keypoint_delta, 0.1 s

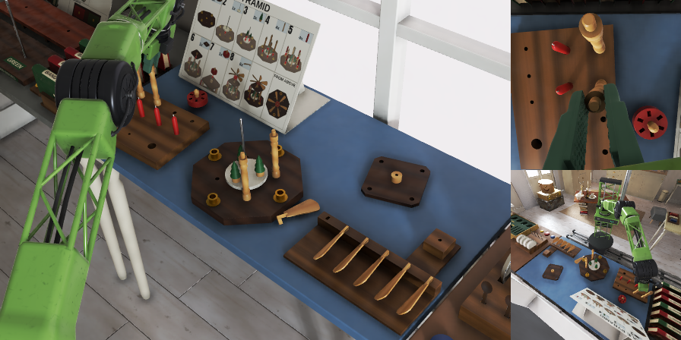R -347 1046 1531, -30 94 17, 48 0 88, 18. Base. Camera 1950, -4 68 73, 100 6 0

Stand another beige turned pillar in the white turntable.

R510475492508499515489499483
